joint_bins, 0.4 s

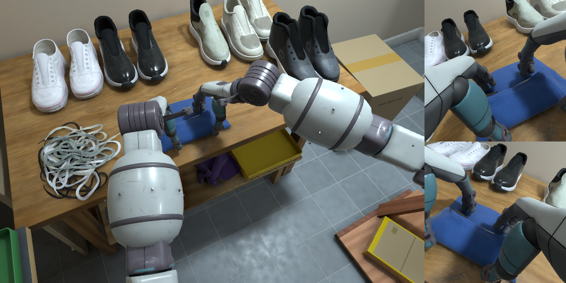R joints 54 20 -45 80 29 -58 39, 815 -17 795, -3 25 -97, 100 9 0, 86, tips 21 5 153, 30 111 155, 6 111 154. L joints 46 12 -20 80 26 -65 17, 823 97 794, -3 -26 -97, -100 9 1, 100, tips 21 2 153, 30 -118 155, 6 -119 155. Torso joints 521. Base. Camera 310 220 1495, 50 -25 -83, -43 -90 1

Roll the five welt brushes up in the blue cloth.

127 127 128 125 128 131 127 183 128 128 128 128 128 128 128 128 128 127 128 128 127 128 130 127 215 128 128 128 128 128 128 128 128 128 128 128 128 128
